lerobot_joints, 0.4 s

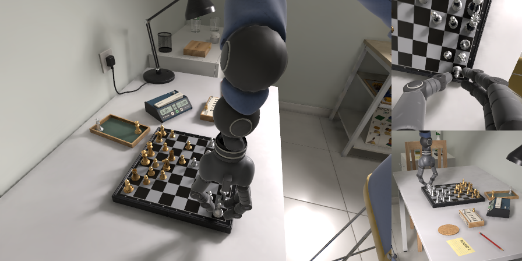R joints 118 13 -118 134 -57 6 11, 484 21 61, 0 0 -100, -97 -25 0, 20, tips 0 -22 176, 15 20 178, -15 20 178. Torso joints 538. Camera 442 338 532, 26 -74 -62, -93 -36 4
{"j1.pos": 118.3, "j2.pos": 12.9, "j3.pos": -118.1, "j4.pos": 133.7, "j5.pos": -56.5, "j6.pos": 6.3, "j7.pos": 11.1, "grip.pos": 13, "thumb_x.pos": 0.0, "thumb_y.pos": -21.8, "thumb_z.pos": 176.4, "index_x.pos": 15.2, "index_y.pos": 20.2, "index_z.pos": 177.7, "middle_x.pos": -15.2, "middle_y.pos": 20.3, "middle_z.pos": 177.9, "t1.pos": 537.5}

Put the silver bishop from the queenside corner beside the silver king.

{"j1.pos": 118.1, "j2.pos": 12.8, "j3.pos": -118.2, "j4.pos": 133.7, "j5.pos": -56.5, "j6.pos": 6.0, "j7.pos": 11.1, "grip.pos": 11, "thumb_x.pos": 0.0, "thumb_y.pos": -19.8, "thumb_z.pos": 177.4, "index_x.pos": 15.2, "index_y.pos": 18.2, "index_z.pos": 177.7, "middle_x.pos": -15.2, "middle_y.pos": 20.5, "middle_z.pos": 177.9, "t1.pos": 537.4}
